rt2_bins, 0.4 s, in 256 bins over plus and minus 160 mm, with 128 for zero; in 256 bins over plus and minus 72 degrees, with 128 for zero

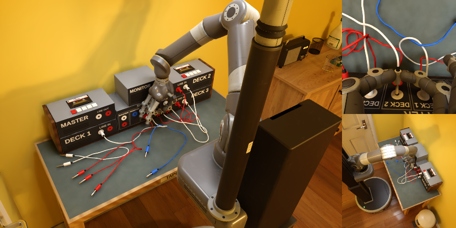R 583 -50 89, -1 0 -100, 0 100 0, 5, tips 0 -17 159, 30 95 176, 0 12 161, -30 95 176. Camera -363 570 996, 63 -45 -63, -55 -83 4

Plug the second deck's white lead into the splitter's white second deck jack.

0 135 128 128 128 118 128 255 128 128 128 128 128 128 128 128 128 128 128 128
